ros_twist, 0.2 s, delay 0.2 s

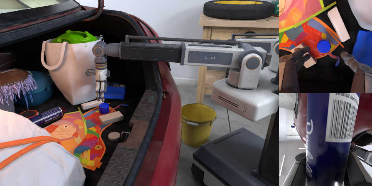R 554 112 771, 21 97 -8, -95 18 -24, 0, tips 0 -5 143, 12 2 139, -12 0 141. L 462 727 655, 5 1 -100, 81 -58 4, 81, tips 0 50 145, 12 -48 147, -12 -49 146. Camera -618 1126 1193, 78 -45 -43, -51 -86 -2

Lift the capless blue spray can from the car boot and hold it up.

right_twist: {linear: {x: -0.023, y: -0.013, z: 0.049}, angular: {x: 0.13, y: -0.12, z: 0.10}}
right_gripper: {position: 0.000}
right_thumb: {thumb_x: 0.000, thumb_y: 0.000, thumb_z: 0.000}
right_index: {index_x: 0.000, index_y: 0.000, index_z: 0.000}
right_middle: {middle_x: 0.000, middle_y: 0.000, middle_z: 0.000}
left_twist: {linear: {x: -0.092, y: -0.068, z: 0.085}, angular: {x: -0.07, y: -0.19, z: 0.08}}
left_gripper: {position: 0.081}
left_thumb: {thumb_x: 0.000, thumb_y: 0.000, thumb_z: 0.000}
left_index: {index_x: 0.000, index_y: 0.000, index_z: 0.000}
left_middle: {middle_x: 0.000, middle_y: 0.000, middle_z: 0.000}
